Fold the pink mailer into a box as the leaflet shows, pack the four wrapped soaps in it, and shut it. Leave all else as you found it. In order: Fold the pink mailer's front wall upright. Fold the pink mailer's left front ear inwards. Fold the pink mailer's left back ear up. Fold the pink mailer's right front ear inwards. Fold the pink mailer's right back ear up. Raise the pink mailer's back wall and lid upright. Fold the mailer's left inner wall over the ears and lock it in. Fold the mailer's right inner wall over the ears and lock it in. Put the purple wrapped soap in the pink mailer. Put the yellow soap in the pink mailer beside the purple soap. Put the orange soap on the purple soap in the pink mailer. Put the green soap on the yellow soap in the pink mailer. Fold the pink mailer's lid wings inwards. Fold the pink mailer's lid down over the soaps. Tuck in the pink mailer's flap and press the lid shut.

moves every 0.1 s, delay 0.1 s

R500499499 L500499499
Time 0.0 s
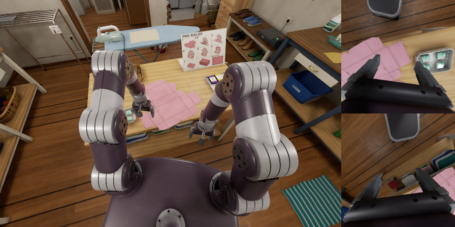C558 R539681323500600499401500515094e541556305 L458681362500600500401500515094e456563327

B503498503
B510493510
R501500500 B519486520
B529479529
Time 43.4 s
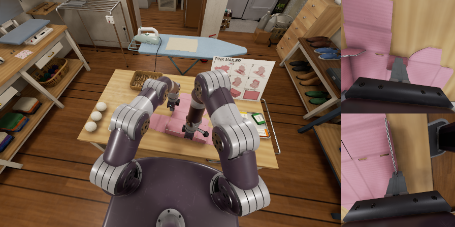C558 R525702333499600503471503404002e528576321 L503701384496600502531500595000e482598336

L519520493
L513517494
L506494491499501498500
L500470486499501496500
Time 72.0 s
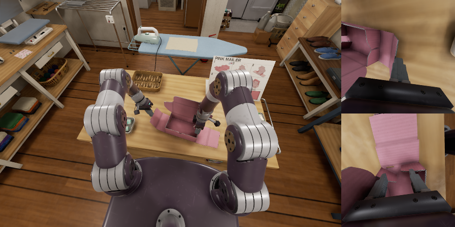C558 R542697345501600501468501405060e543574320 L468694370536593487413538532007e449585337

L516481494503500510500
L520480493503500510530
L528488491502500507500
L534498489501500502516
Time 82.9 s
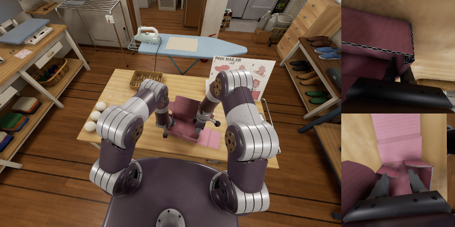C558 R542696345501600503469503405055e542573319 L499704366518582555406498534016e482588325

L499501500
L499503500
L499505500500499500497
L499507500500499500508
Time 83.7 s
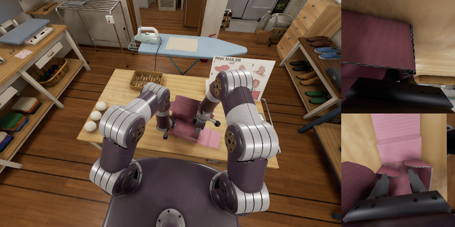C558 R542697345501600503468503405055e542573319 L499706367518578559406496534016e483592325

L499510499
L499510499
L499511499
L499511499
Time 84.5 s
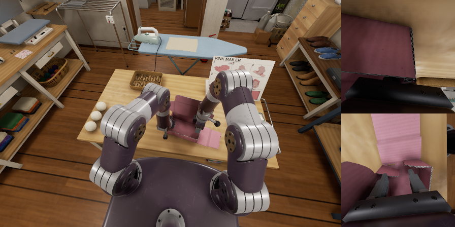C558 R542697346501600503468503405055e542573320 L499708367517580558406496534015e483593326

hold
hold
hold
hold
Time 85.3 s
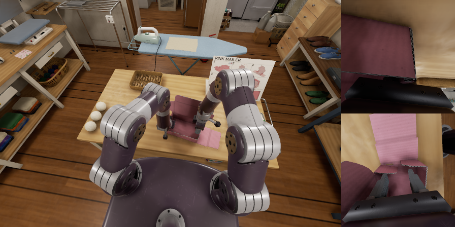C558 R541693342501600503468503405055e542571318 L498708366517580557406496534015e483593325

R515487479498522502487 L500501500
R525496483498530503500
R529501485498533504491
R531504486498534504500
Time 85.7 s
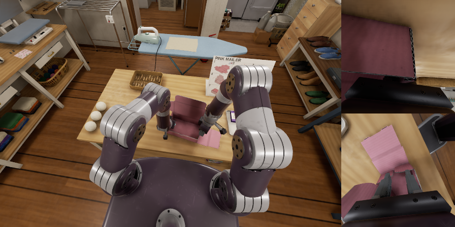C558 R548688334498600501438500421030e547564312 L498707366517580558406496534015e484593325

R531504487498534503492
R530504487498534503500 L500502500502500498500
R530504487498534503491 L500502501502499497500
R529506488498534503500 L499502501501500497500
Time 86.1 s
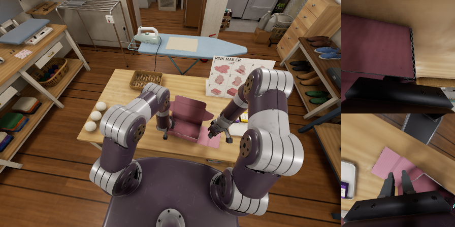C558 R559690329493600501410494456022e559565310 L498707366517580558406496534015e483593325

R529509490498534503494 L499503500501500496500
R531517495498532503500 L499502500501500496500
R533524499498531503495 L498503500501500496500
R529527502499525502500 L498503500501500497508
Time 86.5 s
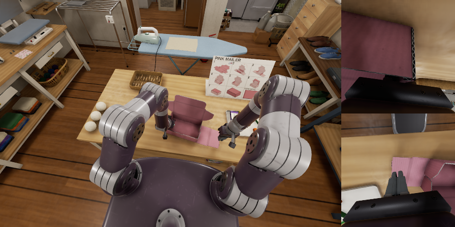C558 R572694325488599503401488505004e571570307 L498707367520580557406501533015e481593326

R522524504499519501500
R512516503499512500500
R505508502500506500500
R501502501
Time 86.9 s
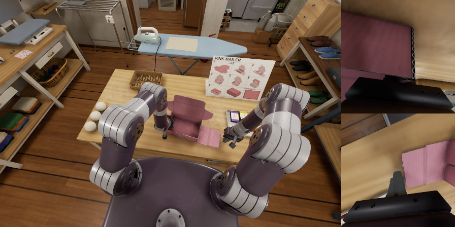C558 R582705326486599504407486535000e580579309 L498707366522579557406502533014e480593326

hold
hold
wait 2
R498499500
hold
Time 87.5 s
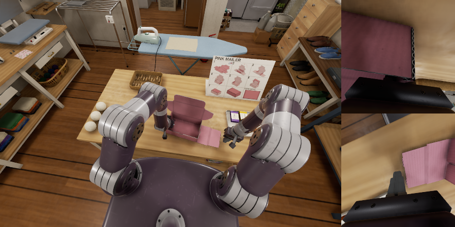C558 R583705327486599505408486535000e581580309 L498707367522579557406503533014e480593326

hold
hold
R496509503499500496500
R494517506498500493500
R494516506498500493500
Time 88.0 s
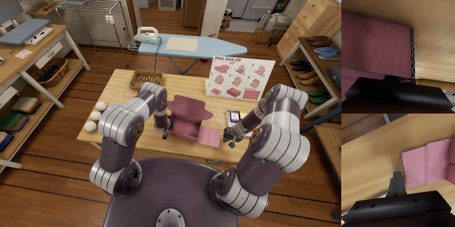C558 R582707327488599504407488535000e580581311 L498707367522579557406502533014e480593326

R496510503499500496500
R495505501
R493501501
hold
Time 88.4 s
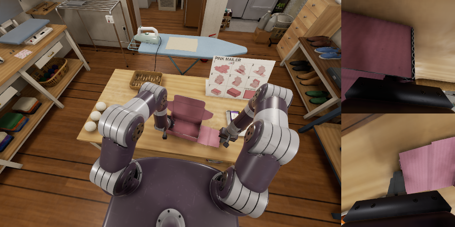C558 R580712329495600502407494535000e577586316 L498707366522579557406503533014e480593326

R497499500
hold
hold
R497498500501500505500
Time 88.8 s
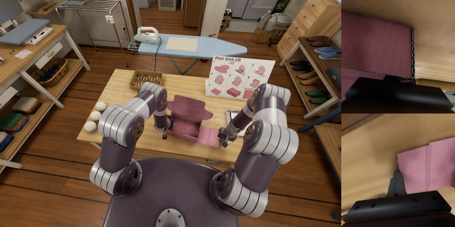C558 R579712329495600502407495535000e576586316 L498707367522579557406502533014e480593326

R497496500503500509500
R497492500505500512500 L500504499501501501500
R497490500505500514500 L500504499502501502500
R496487501505500515500 L500505499502500502500
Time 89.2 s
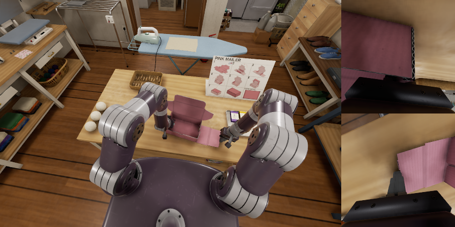C558 R579710329481598507408480534000e579586310 L498707367521579557406501533014e481593326

R494484502505500514500 L500505499502500502500
R492481502504500511500 L500506499502500503500
R490478503503500507500 L500506499502500504500
R487476504502500504500
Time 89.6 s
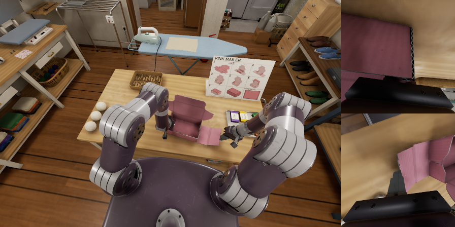C558 R577703330464592513413462532000e584585305 L498707367519579558406497534014e482593326

R484475505500500501510
R483475506498500497506 L501506499502499501500
R481476506497500493507
R478478508497501490500
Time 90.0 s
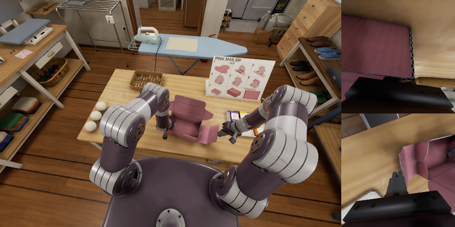C558 R571692333465593513413463532005e579575304 L498707367518580558406496534015e483593326

R473480509496500489524
R468488511497500492500
R467498512498500496514
R479502508
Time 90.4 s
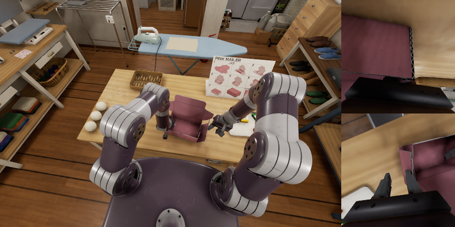C558 R559686337478597508409477534053e565565306 L498707367518580558406496534015e483593326

R493501502500500500500
R500500500
hold
hold
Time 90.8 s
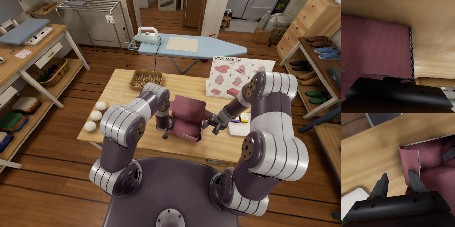C558 R555686338479597508409477534054e561566308 L498707367518580558406496534015e483593325

hold
R487506506501500503503 L501505499
R475512511502499506514
R476517509503499507500
R483519506503500507504 L500504499
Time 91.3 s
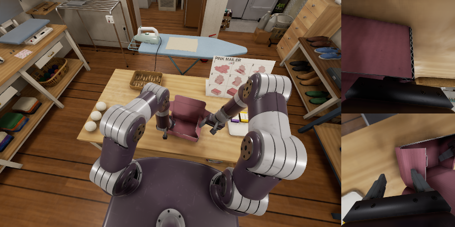C558 R550689341475596509410473533068e559569309 L498707367518580558406496534015e483593325

R487517504502500505500
R487513504501500502491
R485509505500500499500
R485508504499500496491
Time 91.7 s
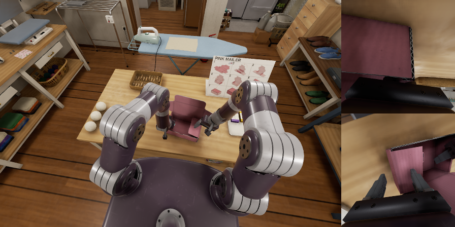C558 R544696343468594512412466532063e557577311 L498707366518580558406496534015e483593325

R490511502497500490500
R497515500495500486497
R502516499494500484500
R503516499495500485500
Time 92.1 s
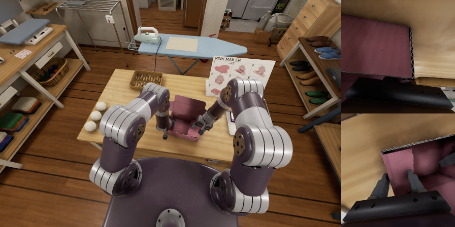C558 R540699344478597508409476533051e550578317 L498707367517580558406496534015e483593325

R504511498496500487492
R504508497496500489500
R504507497497501490500
R505505498497501491490
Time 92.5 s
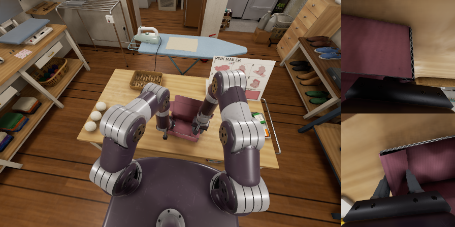C558 R541705344499600500406499534043e543580326 L498707366517580558406496534015e483593325

R506503498498500492492
R506502500499500493490
R507501498
R507500497499501498490
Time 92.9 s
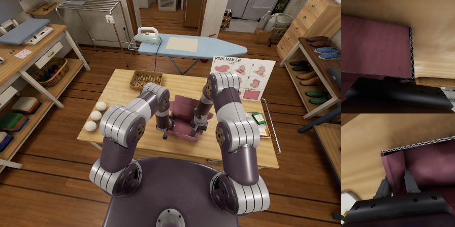C558 R544707343510599497406510534032e539582327 L498707367517580558406496534015e483593325

R506502498498501497490
R505504499498501497490 L501504500
R503506500
R501508501
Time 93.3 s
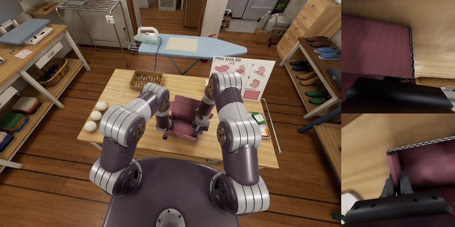C558 R545707343509600497406510534016e541582328 L498707367518580558406496534015e483593326

hold
R501505501500501498497
hold
hold
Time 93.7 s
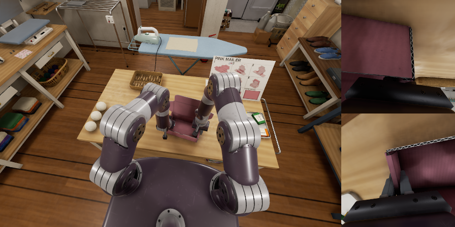C558 R546708343510599497407510534016e541583328 L498707367518580558406496534015e483593326

R498501500500500502500 L501503500
R497498501501500505500 L500501500
R496498501501500507500 L500500500502498501500
R498497501502501506500 L500498500
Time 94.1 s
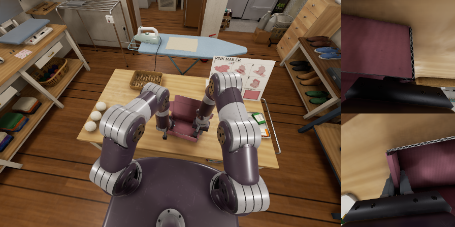C558 R545708342506600498406506534015e542582327 L498707366517580558406496534015e483593325

R500497501502501503500 L500498499
hold
hold
R500498499500500500496
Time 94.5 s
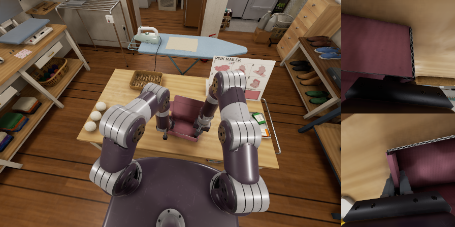C558 R545707342500600500406500534014e544581327 L498707366517579559405496532015e483593324

hold
R499499500500501500496
hold
hold
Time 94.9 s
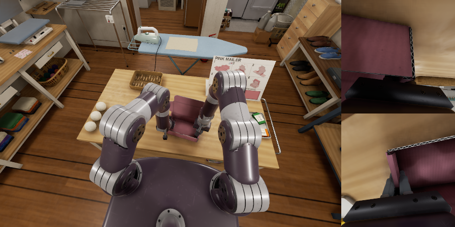C558 R545707342500600500406500534013e544581327 L498707366517579559406496533015e483593324

hold
R500496499 L499498499
R499487499 L499488499
R497478500500500500500 L497479499501499501500
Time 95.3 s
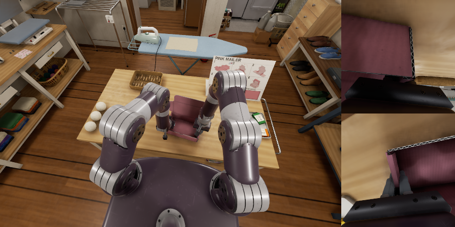C558 R545706342500600500406500534013e544581327 L498706366517579559406496533015e483592324

R494480504500497500500 L491481498501496501500
R490487509500493500500 L485489496501492501500
R487494513500491500500 L480495495501489501500
R485497514500490501500 L478498495501488501500
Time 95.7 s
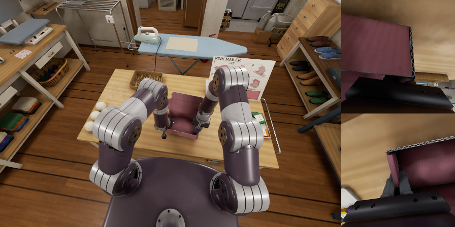C558 R542700345501600500404501528013e543575325 L494700366514579560404496527015e481586323

R486499513500491501500 L480499495501490501500
R488499509500494500500 L484499496501492501500
R493498504500497500500 L490499497501495502500
hold
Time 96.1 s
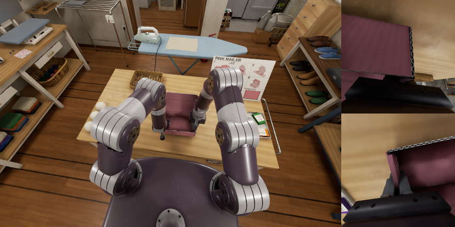C558 R537700350501600500401501514013e539576325 L486699363505579562401497513015e480585322

hold
hold
L500500499500499501500 B500496500
R500499499 B500485499
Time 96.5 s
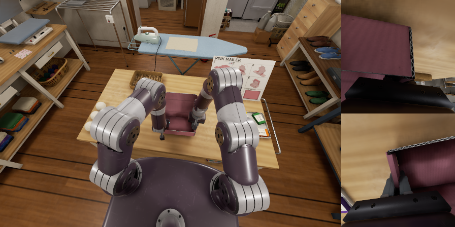C558 R536700350500600500401500513013e539576325 L486699364505578562401496512015e480585322

B501470498
B502456498
R506499499 B502446497
B501443497
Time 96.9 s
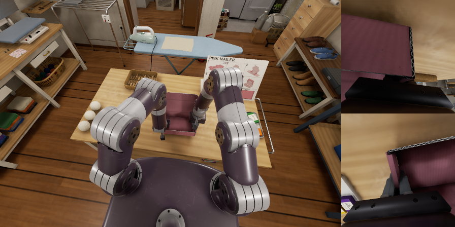C558 R538700350500600500401500513013e538577326 L487699363505579562401497512015e479585322

B501446497
B502456498
B501468498
R495498500 B500484499
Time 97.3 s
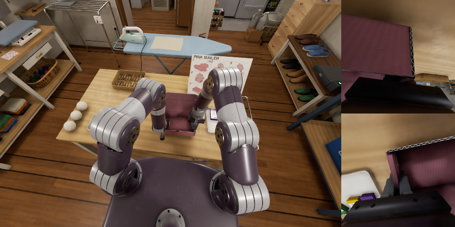C558 R535700351500600500401500513013e535576326 L484699364504579562401496512015e476585323

hold
hold
hold
hold
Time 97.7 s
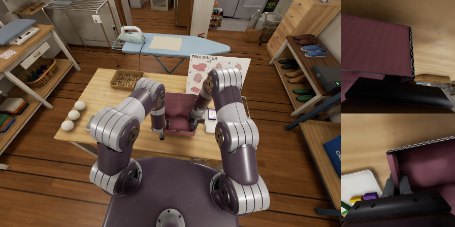C558 R537700350501600500401501513013e539576325 L486699363505579562401497512015e480585322

hold
L501499499
hold
hold
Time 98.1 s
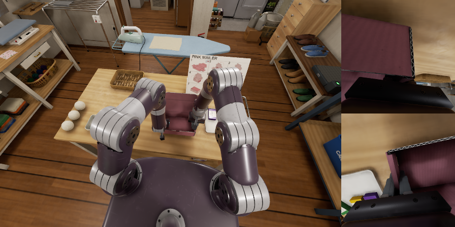C558 R536700350500600500401500513013e538576325 L485699363504579562401496512015e479585322

R498508499 L498509499500500500500
R497517500 L497518500
R498518500 L498519500
R499514500 L499514499
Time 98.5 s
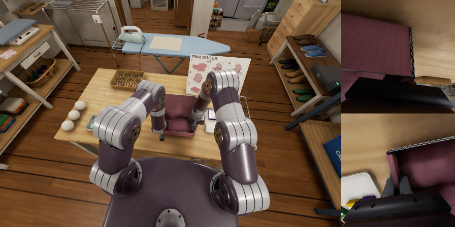C558 R536705351500600500401500514013e538580327 L485704364505579561401497512015e479589324

R500507499 L499507498
hold
hold
R500499500501499500513 L498499498501499500512
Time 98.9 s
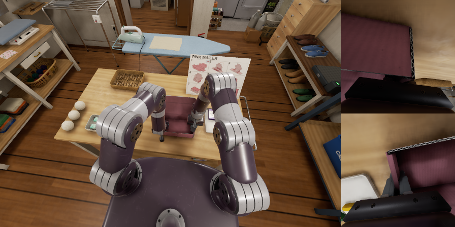C558 R536708351500600499401500513013e538583328 L485707364505579561401497512014e480592325

R500496501501499500515 L497496497500498500513
R500480500 L497483492
R502464499500500500508 L498470487500499500500
R511460496 L498468485494500498500
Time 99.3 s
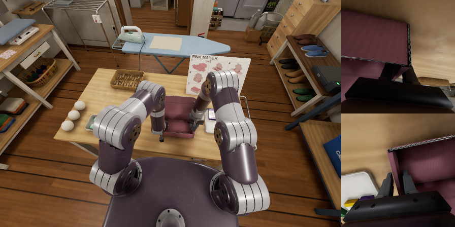C558 R536704351500600500401500512028e538580326 L484704362504579561401497511027e479589323

R522465494500500500515 L499472487487500497500
R536479492 L500482492478501498500
R549492491499501499514 L501490495471502499503
R555499490 L500493497469502500500
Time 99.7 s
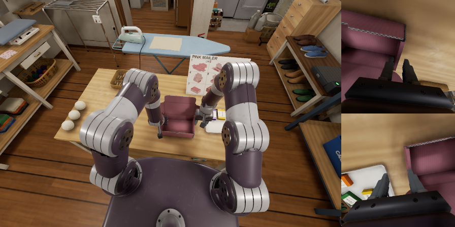C558 R548690349500600501401500512064e545568322 L484693358507591541401503511027e475574321

R555500493500500500507e522500498 L496492496470502500513e490490521
R546499507500500500500e531506499 L486489496476501496500e481494518
R534499525500501500500e520512505 L476488497484499491522
R520499541500501499500 L466486499493497487500
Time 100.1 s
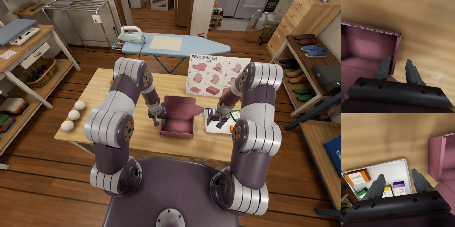C558 R568690349499600500401499513072e560568320 L479689356510599504401510511058e468569326

R510499550 L459486501498496485500
R504499547 L457485507500496488500
R503499539 L460483514501497492500
R503500522 L469481524
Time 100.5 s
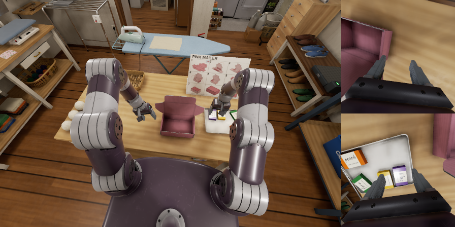C558 R573690369500600499401500514072e563577325 L463683359528596501404528505065e450567325

R502500508 L479481533500499500500
L493486533
L503491528
L506496518
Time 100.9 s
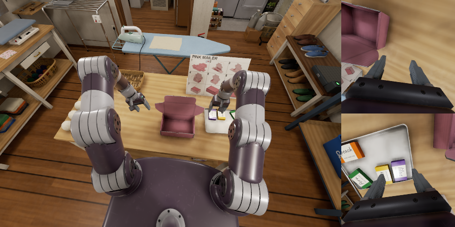C558 R574690373500600500401500514072e563581326 L456677370530595501405530504065e444567327

R499499499500501500500 L504498509
hold
hold
hold
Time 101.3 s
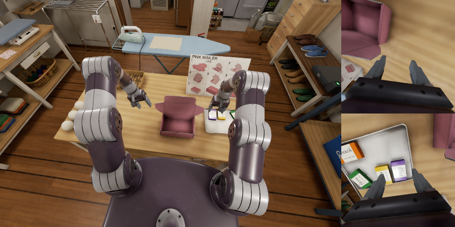C558 R573690372500600500401500515072e563581326 L458676376530596501405529504065e445569329

hold
R501499499 L501499499
R502499498
L500499498
hold
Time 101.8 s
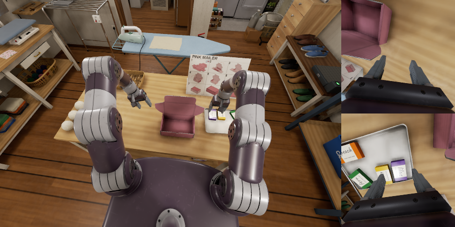C558 R574690372500600500401500515072e563581326 L458676376530596501405529504065e445569329

hold
L500499499
R500502500500500500486
R499515506
R498528510500500500497
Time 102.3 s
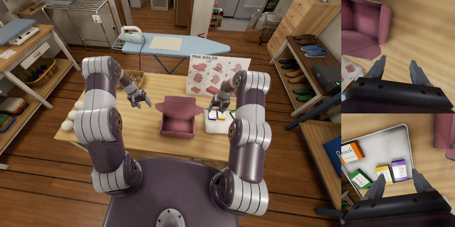C558 R574691372500600500401500515060e563581326 L458676375530596502405530504065e445569329

R499530508
R500524504501500500500
R500514501
R499506500
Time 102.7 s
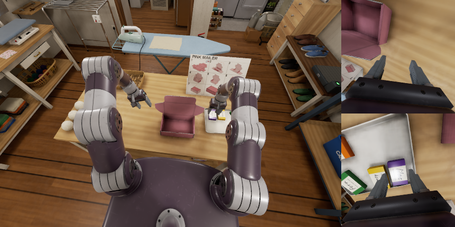C558 R573702376500600499401500515057e563593329 L458676375530596501405529504065e445569329

R499502499
hold
hold
hold
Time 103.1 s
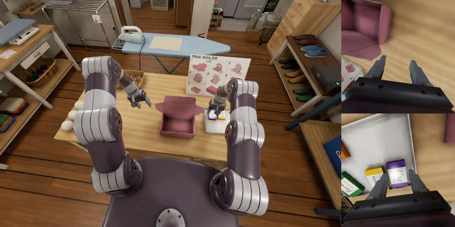C558 R573704376500600500401500515057e563594330 L458676375530596502405530504065e445569329

hold
R500501499
R499503499
R499504499
R500504499
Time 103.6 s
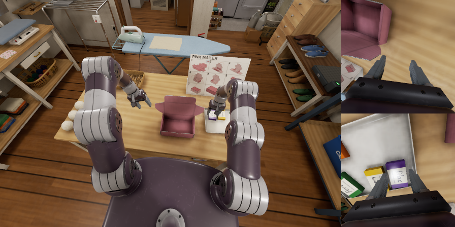C558 R573705376500600500401500515057e563595330 L458676375530596502405529504065e445569329

R500504499
R500504499
R500504499
R500506499
